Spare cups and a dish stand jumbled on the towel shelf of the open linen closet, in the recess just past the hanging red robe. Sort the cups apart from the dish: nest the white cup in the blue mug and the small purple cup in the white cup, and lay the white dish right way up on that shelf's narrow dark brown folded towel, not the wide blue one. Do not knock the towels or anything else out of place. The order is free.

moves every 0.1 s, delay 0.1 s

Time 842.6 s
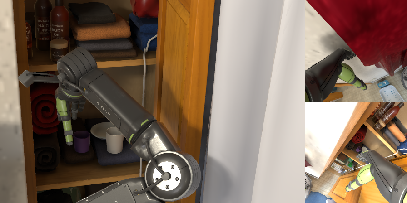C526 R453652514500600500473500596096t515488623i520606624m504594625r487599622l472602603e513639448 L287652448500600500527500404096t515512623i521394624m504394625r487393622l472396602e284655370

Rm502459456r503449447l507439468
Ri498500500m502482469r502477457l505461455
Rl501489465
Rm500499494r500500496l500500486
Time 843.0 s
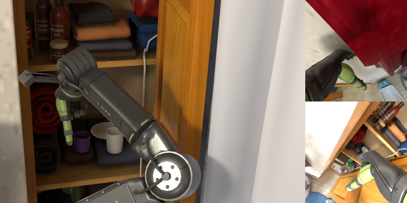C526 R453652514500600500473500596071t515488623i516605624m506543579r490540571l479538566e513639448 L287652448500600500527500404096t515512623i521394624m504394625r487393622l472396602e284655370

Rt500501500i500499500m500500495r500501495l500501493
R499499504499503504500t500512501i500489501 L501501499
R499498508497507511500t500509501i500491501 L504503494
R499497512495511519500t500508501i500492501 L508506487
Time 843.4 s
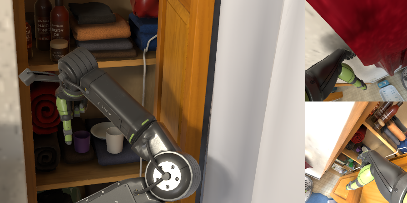C526 R452652515492600499477500597058t515497624i516596625m506543574r490540566l478539559e513640449 L288653446500600500527500404096t515512623i521394624m504394625r487393622l472396602e284656370

R498497515494515525500i500496501 L513510480
R498496516493518528500t500507501i500492501m500500499r500500499l501500499 L516513474
R498495516492518529500t500501500i499500500m500500501r500499500l501500500 L518514469e520520475
R496495517491518529500t500506500i500495500m500500499r500500499 L519515466e528521470
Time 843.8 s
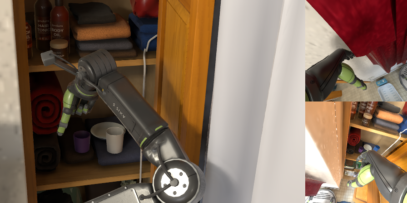C526 R450650520458591496498503600050t515501625i516590626m506543574r490540566l479539559e516645451 L293658437500600501527501404096t515512623i521394624m504394625r487393622l472396602e285663365

R496495517490518528500t500498500i500502500m500500501r500500501 L520515466e525524475
R495494517489517528500t500504500i500495500m500500499r500500499 L518515469
R494494517488517529500t500498499i500503499m500500501r500500501e505513502 L515513473
R494494518487516529500r500501500e505511500 L512510479
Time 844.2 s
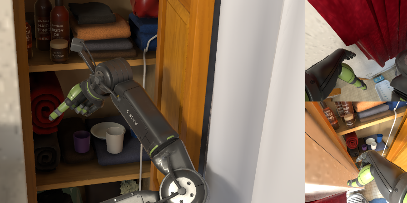C526 R447647527423564500519522596048t515503625i515588626m506543574r490540566l479539559e519652453 L301664422500600501527501404096t515512623i521394624m504394625r487393622l472396602e295673354

R494493517487515528500t500497500r500501500e504509500 L508507486
R493492517486515528500i500502500r500500499 L504504492
R493492517485514528500
R493492516485513528500
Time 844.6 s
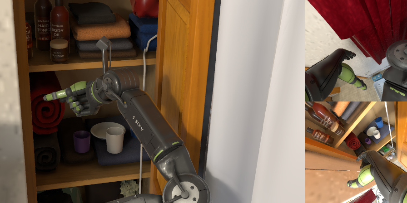C526 R444642535404527512524549584053t515501625i515593625m506543575r490541566l479539559e521656453 L304667416500600500527500404096t515512623i521394624m504394625r487393622l472396602e299680351

R494492515485513529500
R494491515484512529500
R494491514484511529500r500500501
R495491514484510529500e499495495
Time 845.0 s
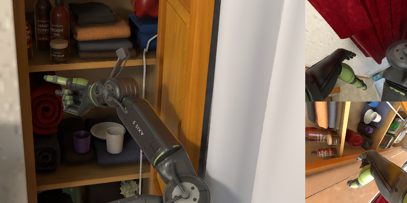C526 R442637542406484530507577564053t515501625i515593625m506543575r490540566l479539559e521657453 L304667416500600500527500404096t515512623i521394624m504394625r487393622l472396602e299680351

R495490513484509530500e498494495
R496491512484508530500
R496492511484507530500
R497491510485506531500
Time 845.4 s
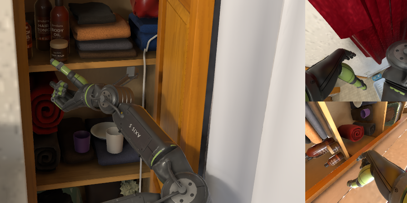C526 R441632547422457546481586548053t515501625i515593625m506543575r490540566l479539559e520655452 L304667416500600500527500404096t515512623i521394624m504394625r487393622l472396602e299680351

R498491510485505531500
R499491509485504531500
R499491508486504532500
R499491507486503532500
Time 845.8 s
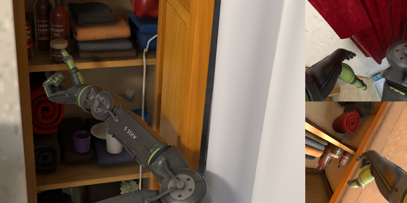C526 R442627551452438562444576533053t515501625i515593625m506543575r490540566l479539559e520654453 L304667416500600500527500404096t515512623i521394624m504394625r487393622l472396602e299680351

R500491507487502532500
R500491507487501532500
R500491506487501532500
R500491505488500532500
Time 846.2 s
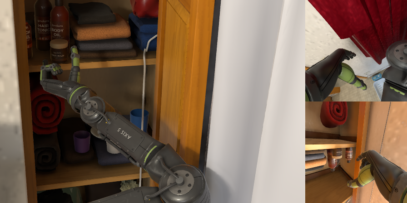C526 R444624555486436576414546523053t515501625i515593625m506543575r490540566l479539559e520654456 L304667416500600500527500404096t515512623i521394624m504394625r487393622l472396602e299680351

R499492505488499532500
R499493505488498533500
R498494504489497533500
R496497503490495532500
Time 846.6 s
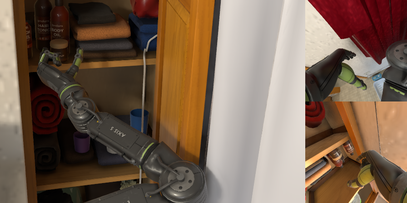C526 R445621556514450586402503518053t515501625i515593625m506543575r490540566l479539559e519656463 L304667416500600500527500404096t515512623i521394624m504394625r487393622l472396602e299680351

R496501501490494532500
R498509498492492533500
R503519496495490533500
R511531499497489531500
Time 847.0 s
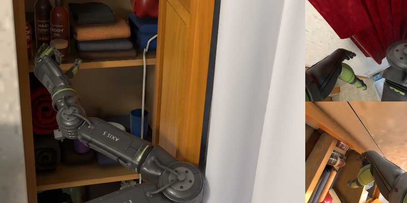C526 R445624556525471592410457510053t515501625i515593625m506543575r490540566l479539559e519662471 L304667416500600500527500404096t515512623i521394624m504394625r487393622l472396602e299680351

R519543505496488528500
R523552511494490525500
R523555515491494523500
R520554516489496524500
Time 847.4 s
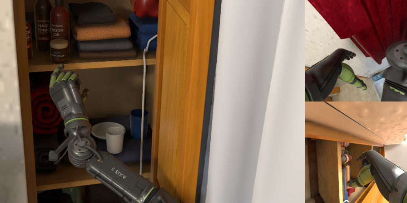C526 R453644558519487597435424503053t515501625i515593625m506543575r490540566l479539559e520692474 L304667416500600500527500404096t515512623i521394624m504394625r487393622l472396602e299680351

R516550514488496528500
R512543514486496531500
R510535516485497531500 L499500501
R508529517484498531500e484520507
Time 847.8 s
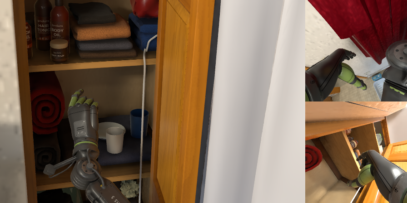C526 R460665564514511598472405515053t515501625i515593625m506543575r490540566l479539559e512720471 L304667416500600500527500404096t515512623i521394624m504394625r487393622l472396602e299680351

R506525518484498531500e485515511
R505523519485499531500e482516515
R503523519486500532500e477518517
R502523519487502533500
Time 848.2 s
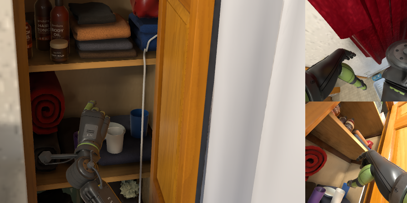C526 R462678571500536593517408535053t515501625i515593625m506543575r490540566l479539559e505728475 L304667416500600500527500404096t515512623i521394624m504394625r487393622l472396602e299680351

R500523519488503533500
R498524520490505533500
R496525520491507532500e455522518
R495526519493509532500e453519515
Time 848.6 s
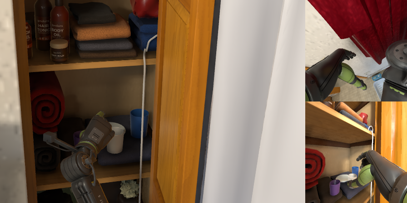C526 R461690580482546587565439545053t515501625i515593625m506543575r490540566l479539559e485740486 L304667416500600500527500404096t515512623i521394624m504394625r487393622l472396602e299680351

R494527519494510533500e450518512
R493529520496511533500e448516509
R493529520497511532500e449513506
R493526516498510527500e457509504
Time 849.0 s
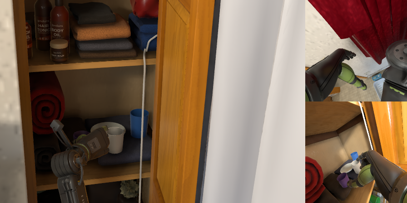C526 R458700587475541588590475537053t515501625i515593625m506543575r490540566l479539559e468746490 L304667416500600500527500404096t515512623i521394624m504394625r487393622l472396602e299680351

R494520512499508520500
R497512508500505512500
hold
hold
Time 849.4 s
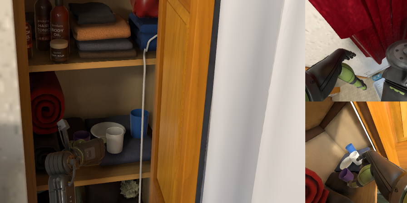C526 R456707592474534590596500527053t515501625i515593625m506543575r490540566l479539559e454749491 L303667416500600500527500404096t515512623i521394624m504394625r487393622l472396602e299680351

R502500500500500500500
R501500500
hold
hold
R501499501 L501498501
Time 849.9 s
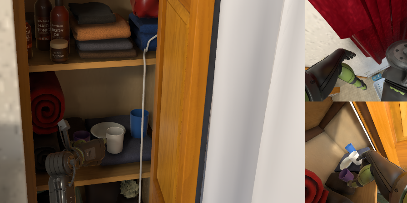C526 R456707591474534590596500527053t515501625i515593625m506543575r490540566l479539559e454749491 L304667416500600500527500404096t515512623i521394624m504394625r487393622l472396602e299680351

hold
hold
hold
R496504511i500498500
R493508521t500504500i500494500m500500499r500500499
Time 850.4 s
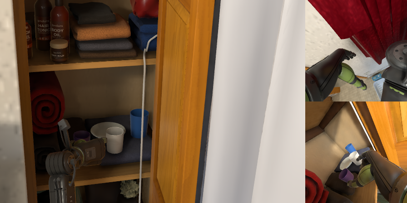C526 R456707592474534590596500527053t515501625i515593625m506543575r490540566l479539559e453748492 L304667416500600500527500404096t515512623i521394624m504394625r487393622l472396602e299679351

R491510526t500501500i500499500
R491510527
R490510527e494492511
R490510526m500500501e496491511
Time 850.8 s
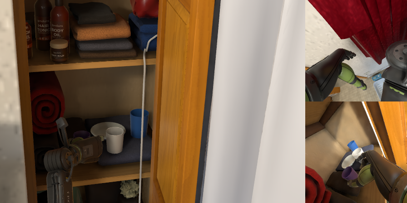C526 R453711602474534590596500527050t515502625i515591625m506543574r490540566l479539559e450746495 L304667417500600500527500404096t515512623i521394624m504394625r487393622l472396602e299679351

R492509524e500491511
R493508520e500492510
R497504512
hold
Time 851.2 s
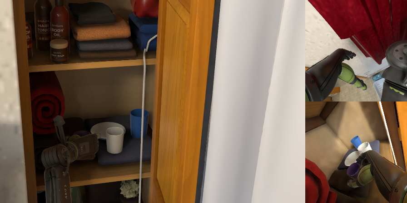C526 R449715612474534590596500527051t515502625i515591625m506543575r490540566l479539559e450742500 L304667417500600500527500404096t515512623i521394624m504394625r487393622l472396602e299680351

hold
hold
hold
Rt500504500i500494500
hold
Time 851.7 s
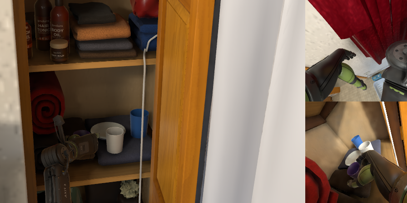C526 R449715613474534590596500527051t515502625i515591625m506543575r490540566l479539559e450742500 L304667417500600500527500404096t515512623i521394624m504394625r487393622l472396602e299679351

Ri500494500
Rt500503500i500494500
Rt500503500i500495500
Rt500503500i500495500
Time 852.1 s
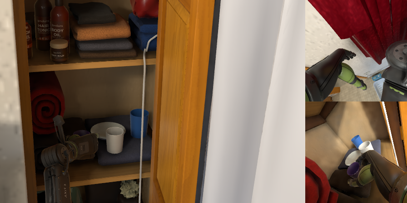C526 R449715613474534590596500527042t515506625i515583625m506543575r490540566l479539559e450742500 L304667417500600500527500404096t515512623i521394624m504394625r487393622l472396602e299679351

Rt500503500i500495500
Rt500503500i500495500
Rt500503500i500495500
Rt500504500i500499500
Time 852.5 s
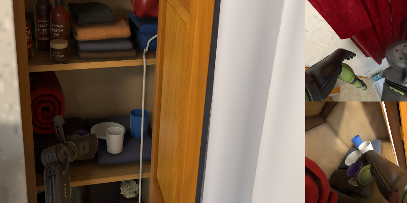C526 R449715613474534590596500527036t515510625i515577625m506543575r490540566l479539559e450742500 L304667417500600500527500404096t515512623i521394624m504394625r487393622l472396602e299679351

Rt500502500i500498500m500500499
Rt500506499i500493499m500500498r500500499l500501499
Rt500510499i501488498m500500497r500500497l500500497
Rm500500497l501500497
Rt501513499i502487498m500500497r500500497l501500497
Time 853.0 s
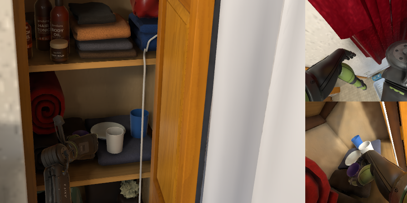C526 R449715613474534590596500527034t515511624i515576625m506544572r490540563l479539557e449742500 L304667417500600500527500404096t515512623i521394624m504394625r487393622l472396602e299679351

Ri501488498m500500497r500500497l501501498
Rm500500497l500500498
Rm500500497r500500497l500500498
hold
R501498501m500500497r500501497l500501498
R505487501
